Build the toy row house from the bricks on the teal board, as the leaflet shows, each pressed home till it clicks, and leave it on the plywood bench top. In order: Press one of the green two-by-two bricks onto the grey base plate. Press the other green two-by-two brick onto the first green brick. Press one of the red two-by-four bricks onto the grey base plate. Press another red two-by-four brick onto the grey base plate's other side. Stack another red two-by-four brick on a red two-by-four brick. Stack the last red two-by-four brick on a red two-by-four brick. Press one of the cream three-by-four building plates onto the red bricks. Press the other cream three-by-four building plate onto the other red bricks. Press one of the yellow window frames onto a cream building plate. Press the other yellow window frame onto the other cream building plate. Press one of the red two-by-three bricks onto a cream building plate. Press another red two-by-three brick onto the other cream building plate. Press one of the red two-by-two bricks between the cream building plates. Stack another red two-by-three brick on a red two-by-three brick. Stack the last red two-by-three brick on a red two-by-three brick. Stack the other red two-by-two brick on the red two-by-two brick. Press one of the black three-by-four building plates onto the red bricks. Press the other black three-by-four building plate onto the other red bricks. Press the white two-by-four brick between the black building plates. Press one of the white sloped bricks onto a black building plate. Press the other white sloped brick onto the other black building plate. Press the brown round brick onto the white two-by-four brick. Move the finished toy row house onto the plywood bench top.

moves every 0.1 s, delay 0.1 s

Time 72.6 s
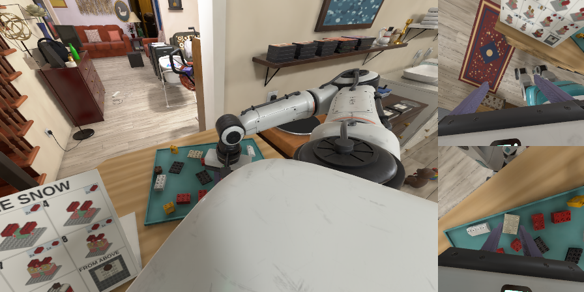C541 R504625330500600500404500527046e575536342 L422539197500600500550500587128e436487125 E440540

R500511500
R500505500
R500502500
R500501500
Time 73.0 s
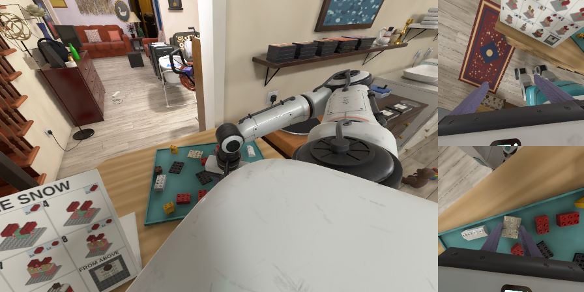C541 R504629330500600500404500527046e574536342 L422539197500600500550500587128e437487125 E440540

hold
R500500500500500500483
hold
hold
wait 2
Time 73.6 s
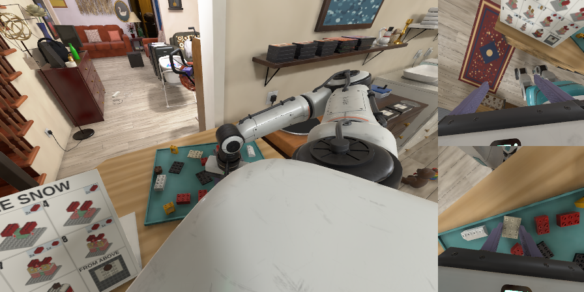C541 R504629330500600500404500527041e574536342 L422539197500600500550500587128e436487125 E440540

hold
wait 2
R500493501
R500485502
R499479508500499500500e509501494 Le500500499
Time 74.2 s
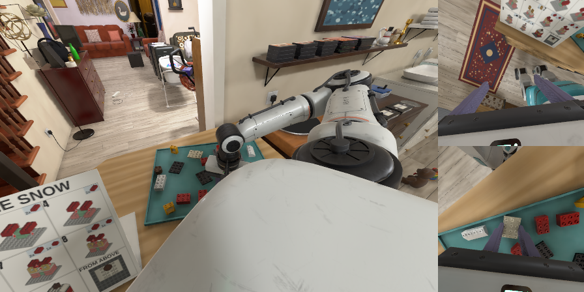C541 R504627330500600500404500527040e575536341 L422539197500600500550500587128e437487125 E440540

R499477517500498500500
R499482533500494500500
R498489547500490500500
R497493555500488500500
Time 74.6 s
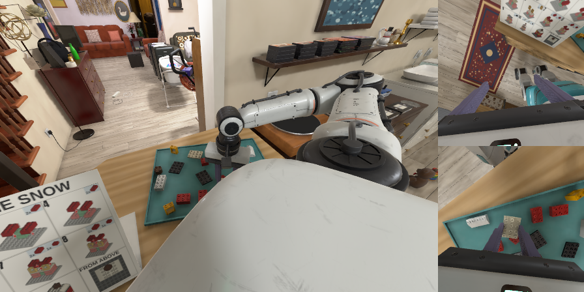C541 R504618341500600500402500521040e578536340 L422540197500600500550500587128e436487125 E440540

R497494557500486500500
R498494557501485500500
R498494557501484500500
R498496555501485500500
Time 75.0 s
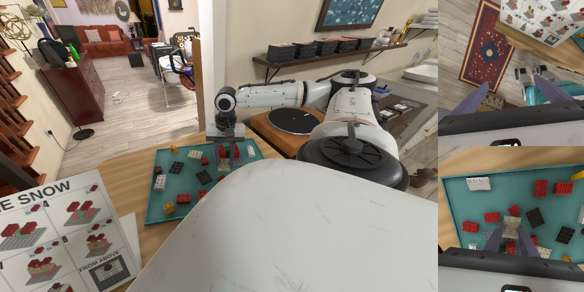C541 R503616366500600499400500500040e572537343 L422540197500600500550500587128e436487125 E440540

R498497551502487500500
R498499537502490500500
R499501522501493500500
R500503510
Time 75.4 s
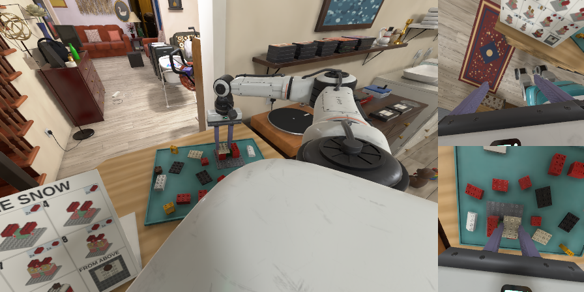C541 R502614385500600499402500482040e566538347 L422540197500600500550500587128e436487124 E440540

R499503503
R500503501501500500500
R500502500
hold
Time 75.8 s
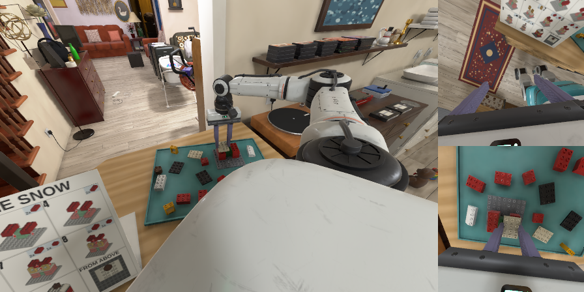C541 R502616387500600500402500480040e566538347 L422540197500600500550500587128e436487125 E440540

hold
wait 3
R500501499
R500502498
hold
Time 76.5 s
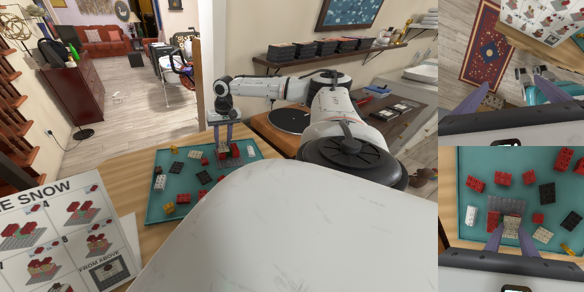C541 R502616386500600500402500480040e566538347 L422540197500600500550500587128e436487125 E440540

R500502500
R500503500
R500504500
R500507500
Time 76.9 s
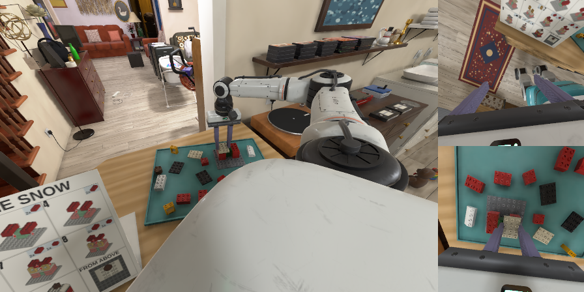C541 R502617386500600500402500480040e566538347 L422540197500600500550500587128e436487125 E440540

R500511500500500499500
R500514500
R500516500500500499500
hold
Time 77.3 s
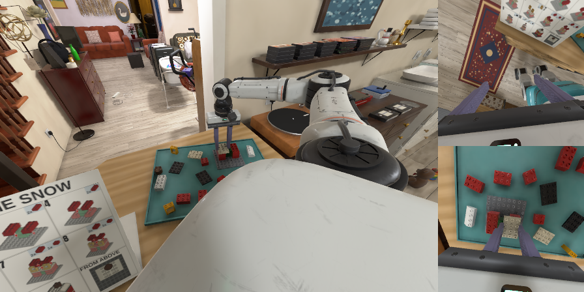C541 R502618387500600501402501480041e565539348 L422540197500600500550500587128e436488125 E440540

R500513500499500501500
hold
R500512500499500500500
R500507500
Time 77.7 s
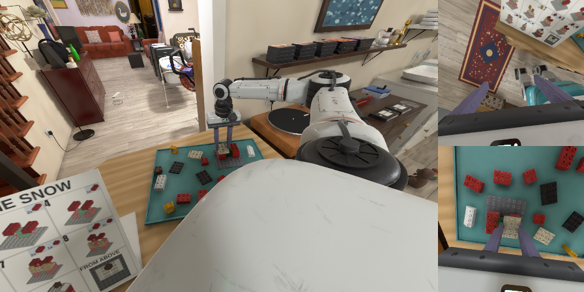C541 R502618387500600501402500480041e565539348 L422540197500600500550500587128e436488125 E440540

R500501500
R500498500
R500496500
hold
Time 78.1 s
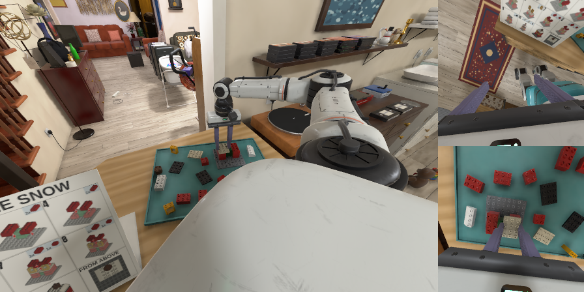C541 R502617386500600500402500480040e566538347 L422539197500600500550500587128e436487125 E440540

hold
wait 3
R500501500
R500503500500500499510
R500503500500500499506
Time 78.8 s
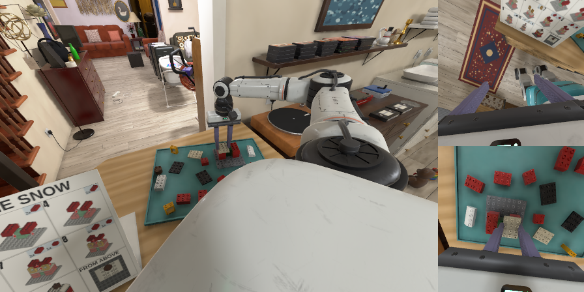C541 R502618386500600500402500480040e565538347 L422540197500600500550500587128e436487125 E440540

hold
hold
hold
hold
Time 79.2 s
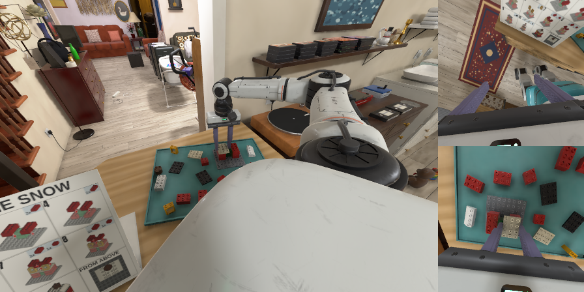C541 R502618386501600500402501480046e565538347 L422540197500600500550500587128e436487125 E440540

hold
R500496500
R500493500
hold
R500499500500500501500
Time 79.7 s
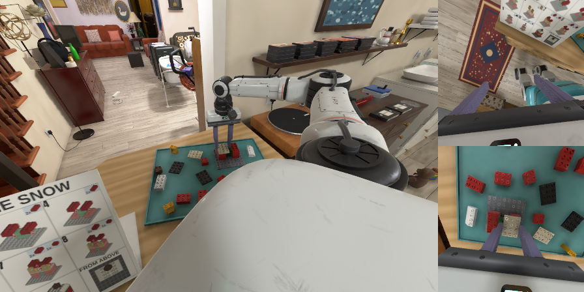C541 R502616386500600500402500480046e565538347 L422540197500600500550500587128e436487125 E440540

R500500500500500501475
hold
hold
hold
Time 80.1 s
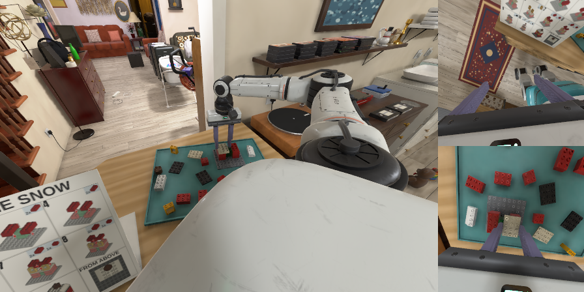C541 R502616386500600500402500481046e566538347 L422540197500600500550500587128e436487125 E440540

hold
hold
hold
R500502500
R500505500
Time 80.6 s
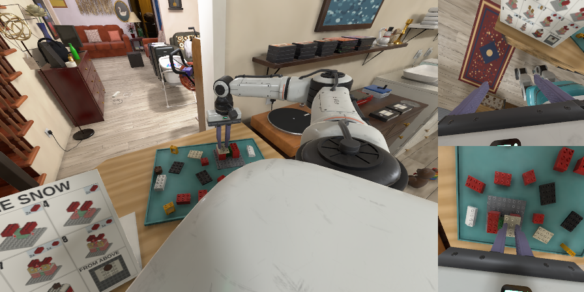C541 R502616386500600500402500481021e566538347 L422540197500600500550500587128e436487125 E440540

R500510500
R500513500
R500518500
R500522500
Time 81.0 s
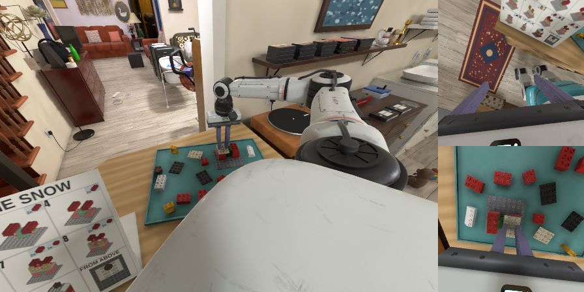C541 R502617387500600501402500481022e565539348 L422540197500600500550500587128e436488126 E440540

R500523500
hold
hold
hold
hold
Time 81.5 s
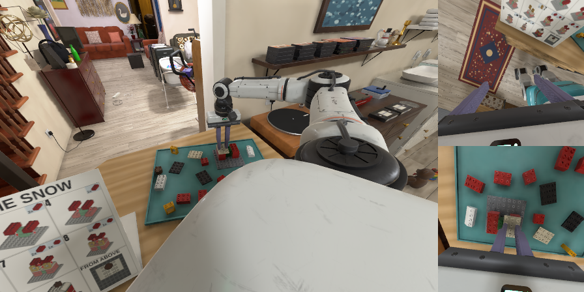C541 R502617387500600501402500481022e565539349 L422540197500600501550500587128e436488126 E440540

R500515500
R500508500
R500503500
R499498500500500500540
R494492500500501500540
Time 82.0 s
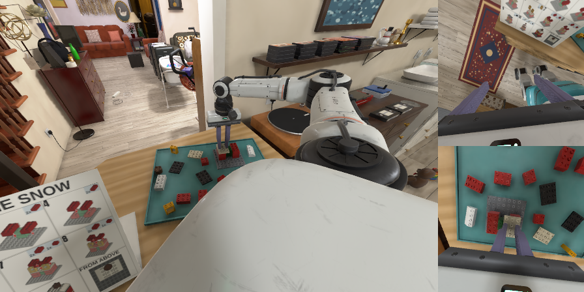C541 R502617386500600500402500481021e565538347 L422539197500600500550500587128e436487125 E440540

R485488501500503500540
R466493503500510500540
R448501505500515500540e456503516
R441509505500518500523e447503515
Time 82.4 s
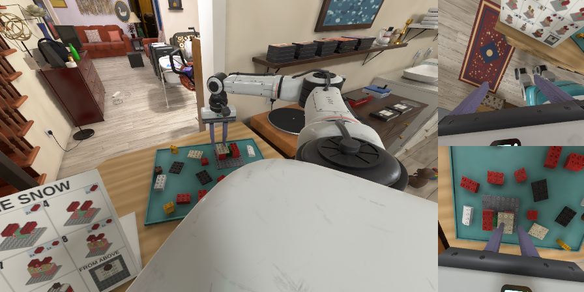C541 R491614387500600500400500491060e553540352 L422539197500600500550500587128e436487125 E440540

R445514505501518500500
R461515503501513500500
R477514502501508501500
R491511502
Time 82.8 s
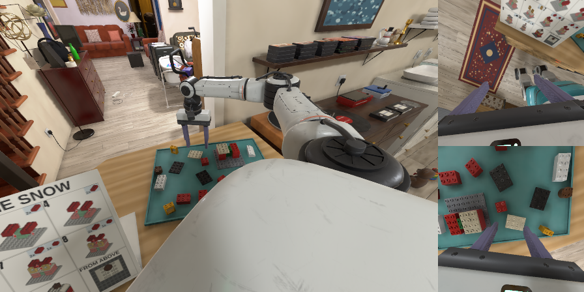C541 R471619389501600500401501513072e536542355 L422540197500600500550500587128e437487125 E440540

R498507501
R500503500500500500500
hold
hold
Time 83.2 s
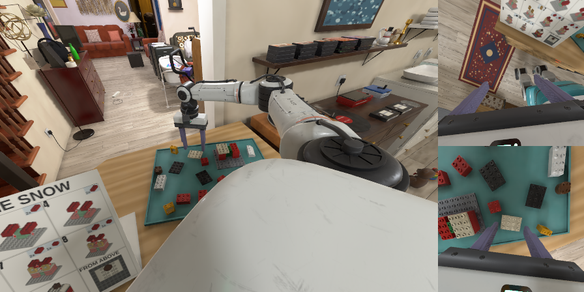C541 R470622389500600500401500515072e536543355 L422540197500600500550500587128e436487125 E440540

hold
hold
R500510500
R500519500
R500520500
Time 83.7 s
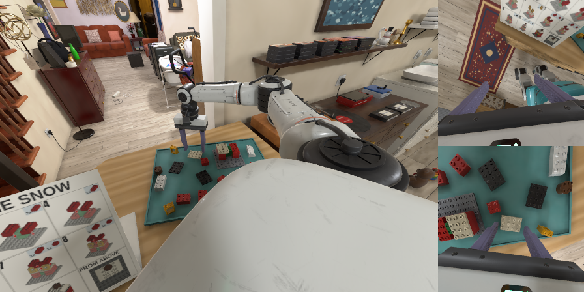C541 R470627389500600500401500515072e535544354 L422540197500600500550500587128e436487125 E440540

R501515500
R501509500
R500505500
hold
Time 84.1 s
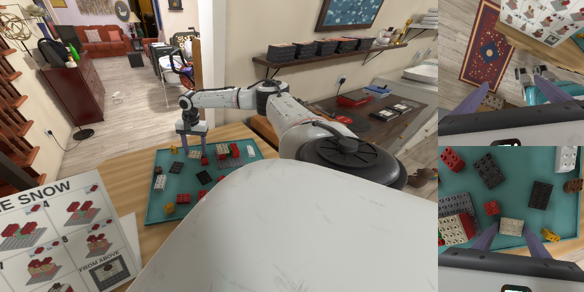C541 R470630389500600500401500515072e534546354 L422540197500600500550500587128e436487125 E440540

hold
R500500499500500500480
hold
hold
hold
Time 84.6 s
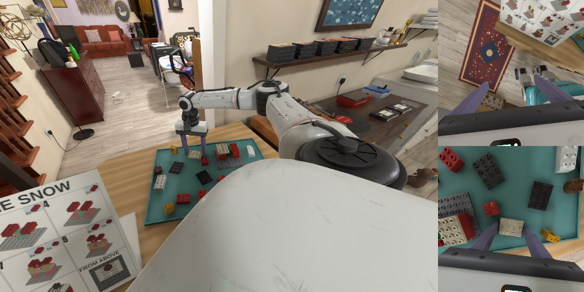C541 R470631389500600500401500515063e534546354 L422540197500600500550500587128e436487125 E440540

hold
hold
R500493501
R502484501
R507477500500503500500
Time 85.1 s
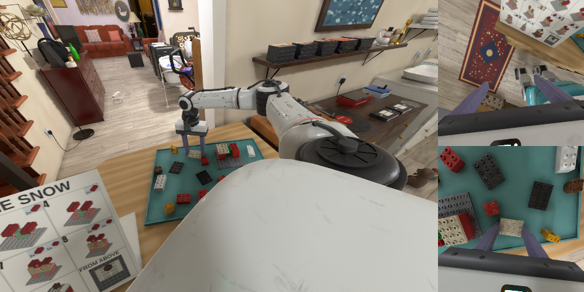C541 R470628389500600500401500515063e535545354 L422540197500600500550500587128e436487125 E440540

R515474499500508500500
R525472500500518500500
R536474500499529500500
R543482500499537500500
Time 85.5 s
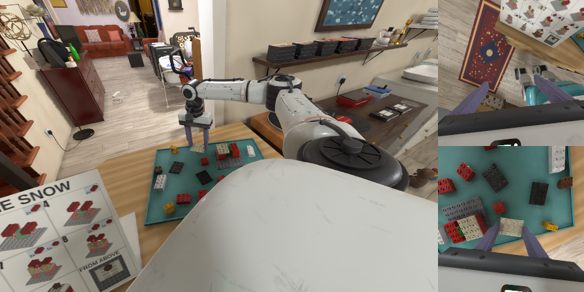C541 R478617389500600501406499535063e547541353 L422540197500600500550500587128e436487125 E440540

R547491500499541500500
R548497500499542500500
R548500500499541499500
R548501500499537499500
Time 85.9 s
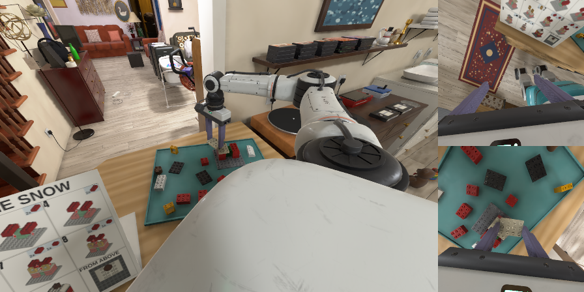C541 R499613389499600500444499583063e565538347 L422540197500600500550500587128e436487125 E440540

R545502500500530499500
R530506500500519500500
R514510500500508500500
R505509500500502499500
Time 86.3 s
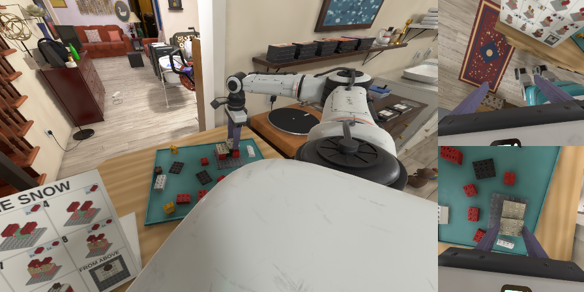C541 R515615389500600500479500598063e574536342 L422540197500600500550500587128e436488125 E440540

R501506500
R500503500500500500500
hold
hold
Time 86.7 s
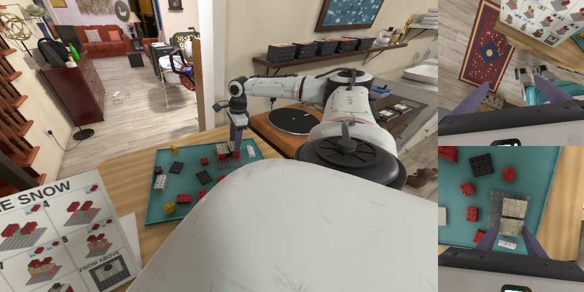C541 R516617389500600500480500598063e574536342 L422540197500600500550500587128e436487125 E440540

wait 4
R498502500
R497503500499500500500
R497503500
R497502500
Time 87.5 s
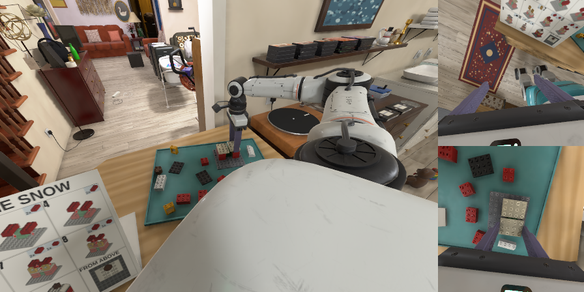C541 R515618389500600499480501598063e573537343 L422540197500600500550500587128e436487125 E440540

R498502499
R500503500
R500507500
R500511500
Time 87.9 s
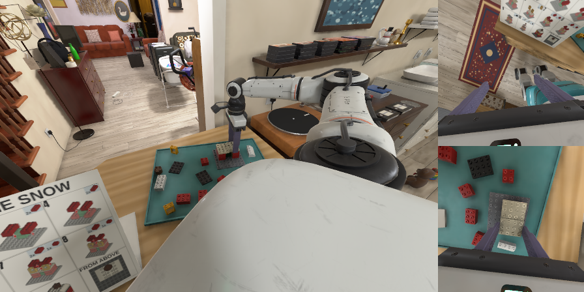C541 R514619389500600500480500598063e572537344 L422540197500600500550500587128e436487125 E440540

R501513500
R501515500
hold
R500513500500500500500
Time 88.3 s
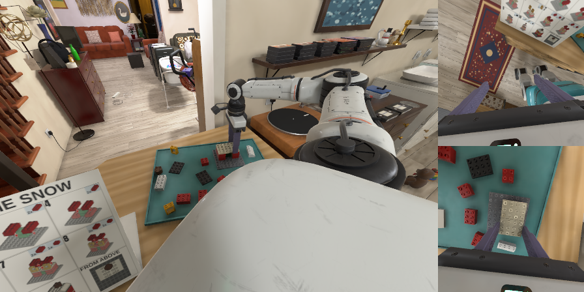C541 R514620389500600500480500598063e572537344 L422540197500600500550500587128e436488125 E440540

hold
R500512500
R501507500
R501501500
R500498500
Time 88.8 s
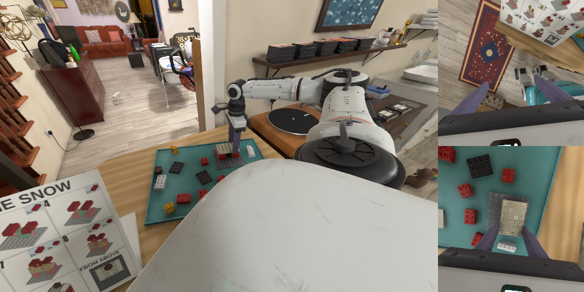C541 R514619389500600500480500598063e573537343 L422540197500600500550500587128e436488125 E440540

R500496500
hold
hold
R500499500499500500500
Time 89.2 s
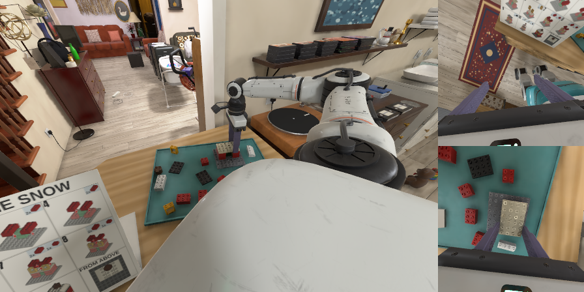C541 R514618389500600500480500598063e573536343 L422540197500600500550500587128e436487125 E440540

hold
R499499500500500500500
hold
R500500500
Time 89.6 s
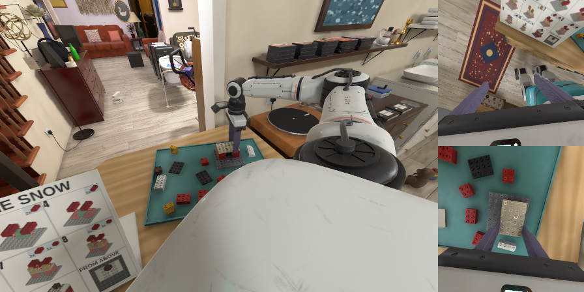C541 R514618388500600500480500598063e572537343 L422540197500600500550500587128e436487125 E440540

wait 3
R500501500
R500503500500500500510
R500503500500500500506
hold
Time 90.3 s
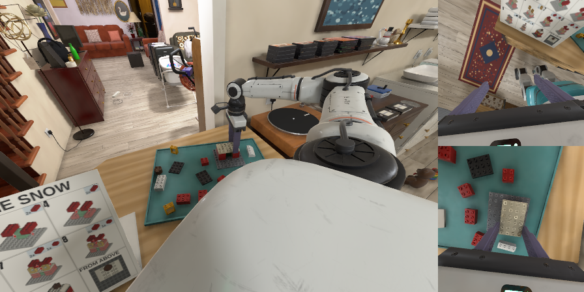C541 R514619389500600500480500598063e572537343 L422540197500600500550500587128e436487125 E440540

hold
hold
hold
R500499500
R500494500
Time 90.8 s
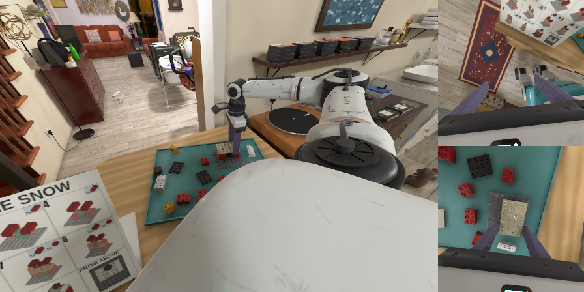C541 R514619389500600500480500598069e572537343 L422540197500600500550500587128e436487125 E440540

R500489500
R500491500
R501497500
hold
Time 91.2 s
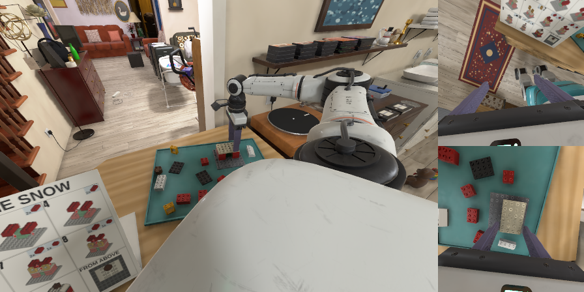C541 R515616389500600500480500598069e573536343 L422540197500600500550500587128e436487125 E440540

hold
R500500500500500500468
hold
hold
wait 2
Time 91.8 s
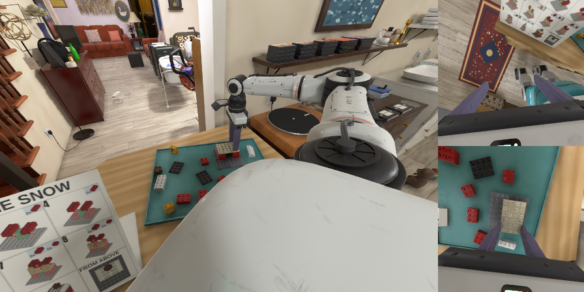C541 R515616389500600500480500598037e573536343 L422540197500600500550500587128e436487125 E440540

hold
R500501500
R500503500
R500505499
R500509499
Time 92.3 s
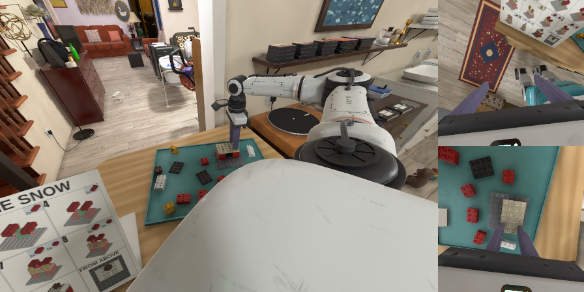C541 R515617389500600500480500598037e573536343 L422540197500600500550500587128e436487125 E440540

R500513500
R500518500
R501522500
R501523500
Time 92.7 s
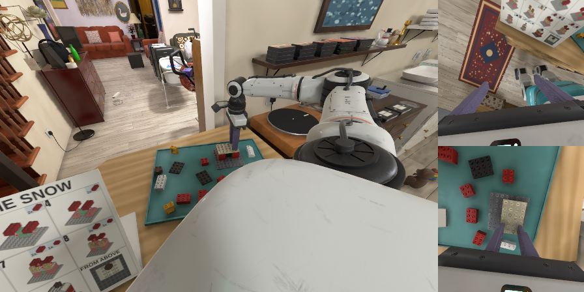C541 R514617390500600500480500598037e572537345 L422540197500600501550500587128e436488126 E440540

hold
hold
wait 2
R500515500
R500508500
